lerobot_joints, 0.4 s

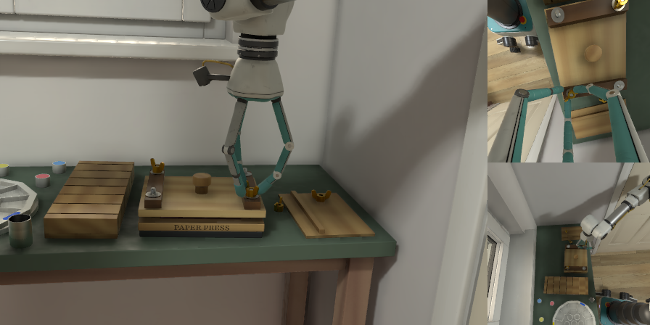R joints 24 82 -49 134 66 -77 84, 366 -375 83, 1 1 -100, 85 -53 0, 23, tips 0 -19 200, 16 9 199, -16 7 199. Torso joints 404. Base. Camera -451 -380 380, 95 2 -30, 4 -100 5
{"j1.pos": 23.7, "j2.pos": 82.0, "j3.pos": -49.2, "j4.pos": 133.9, "j5.pos": 65.6, "j6.pos": -76.6, "j7.pos": 83.8, "grip.pos": 13, "thumb_x.pos": 0.0, "thumb_y.pos": -19.0, "thumb_z.pos": 199.8, "index_x.pos": 15.7, "index_y.pos": 8.6, "index_z.pos": 198.8, "middle_x.pos": -15.9, "middle_y.pos": 6.7, "middle_z.pos": 198.6, "t1.pos": 403.7, "forward.pos": 0.0, "left.pos": 0.0, "turn_left.pos": 0.0}

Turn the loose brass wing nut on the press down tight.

{"j1.pos": 25.7, "j2.pos": 83.4, "j3.pos": -47.9, "j4.pos": 135.4, "j5.pos": 68.7, "j6.pos": -78.7, "j7.pos": 70.4, "grip.pos": 25, "thumb_x.pos": 0.0, "thumb_y.pos": -19.1, "thumb_z.pos": 199.8, "index_x.pos": 17.2, "index_y.pos": 34.2, "index_z.pos": 200.7, "middle_x.pos": -6.1, "middle_y.pos": -21.9, "middle_z.pos": 188.7, "t1.pos": 403.8, "forward.pos": 0.1, "left.pos": 0.0, "turn_left.pos": 0.0}
